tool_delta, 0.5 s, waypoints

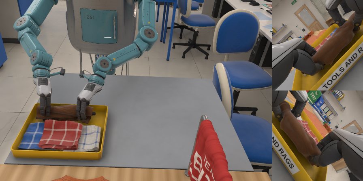R -322 640 764, -1 93 -36, 30 -34 -89, 5, tips 16 29 125, 21 52 126, 4 46 124. L -183 655 768, -14 92 -36, 21 38 90, 0, tips 16 -37 123, 21 -54 125, 4 -47 123. Base. Camera 685, 3 56 83, 100 -5 0

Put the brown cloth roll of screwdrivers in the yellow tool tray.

R500499504509501500495t500519495i498487495m501497498 L500501505491503499500t501489496i499509496m500501499 B500500500
